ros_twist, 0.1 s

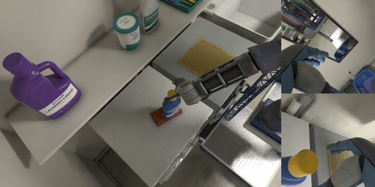R 442 -565 306, 1 0 -100, -66 -75 -1, 81, tips 13 -11 103, 20 89 104, 6 89 105, -9 34 56. L 388 -51 776, 0 0 -100, -100 0 0, 81, tips 13 10 103, 18 -89 104, 3 -89 105, -11 -90 102. Camera 798 -367 1087, -27 -37 -89, -68 73 -10

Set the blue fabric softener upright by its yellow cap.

right_twist: {linear: {x: 0.027, y: 0.109, z: 0.008}, angular: {x: 0.00, y: 0.00, z: 0.17}}
right_gripper: {position: 0.081}
right_thumb: {thumb_x: 0.000, thumb_y: 0.000, thumb_z: 0.000}
right_index: {index_x: 0.000, index_y: 0.000, index_z: 0.000}
right_middle: {middle_x: 0.000, middle_y: 0.000, middle_z: 0.000}
right_ring: {ring_x: 0.000, ring_y: 0.000, ring_z: 0.000}
left_twist: {linear: {x: 0.000, y: 0.000, z: 0.000}, angular: {x: 0.00, y: 0.00, z: 0.00}}
left_gripper: {position: 0.081}
left_thumb: {thumb_x: 0.000, thumb_y: 0.000, thumb_z: 0.000}
left_index: {index_x: 0.000, index_y: 0.000, index_z: 0.000}
left_middle: {middle_x: 0.000, middle_y: 0.000, middle_z: 0.000}
left_ring: {ring_x: 0.000, ring_y: 0.000, ring_z: 0.000}
